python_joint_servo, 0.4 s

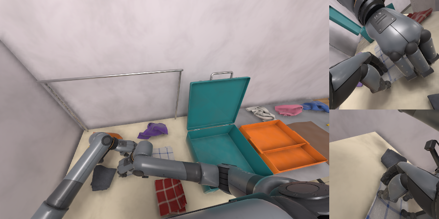R joints 22 17 -66 105 37 -61 -18, 338 145 17, 0 1 -100, -1 100 1, 26, tips 17 26 123, 25 68 124, 6 68 125, -14 67 121. L joints 4 33 -23 109 66 -77 -61, 437 136 18, 1 -5 -100, -1 100 -5, 26, tips 17 -25 124, 25 -68 125, 6 -68 125, -14 -68 121. Torso joints 725. Base. Head -10 45. Camera 129 -14 682, 70 -12 -71, -17 -98 0
right.servo_j([0.376, 0.295, -1.158, 1.841, 0.646, -1.058, -0.314])
right.gripper.move(0.026)
right.move_thumb(0.017, 0.026, 0.123)
right.move_index(0.025, 0.068, 0.124)
right.move_middle(0.006, 0.068, 0.125)
right.move_ring(-0.014, 0.067, 0.121)
left.servo_j([0.072, 0.569, -0.398, 1.896, 1.155, -1.336, -1.068])
left.gripper.move(0.026)
left.move_thumb(0.017, -0.025, 0.124)
left.move_index(0.025, -0.068, 0.125)
left.move_middle(0.006, -0.068, 0.125)
left.move_ring(-0.014, -0.068, 0.121)
torso.move(0.725)
base.move(0.000, 0.000, 0.000)
head.move(-0.174, 0.786)

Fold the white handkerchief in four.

right.servo_j([0.371, 0.304, -1.157, 1.849, 0.648, -1.055, -0.318])
right.gripper.move(0.010)
right.move_thumb(0.018, 0.039, 0.120)
right.move_index(0.024, 0.061, 0.123)
right.move_middle(0.006, 0.064, 0.123)
right.move_ring(-0.014, 0.062, 0.121)
left.servo_j([0.074, 0.564, -0.404, 1.890, 1.153, -1.332, -1.069])
left.gripper.move(0.009)
left.move_thumb(0.018, -0.039, 0.120)
left.move_index(0.025, -0.061, 0.123)
left.move_middle(0.006, -0.065, 0.124)
left.move_ring(-0.013, -0.062, 0.121)
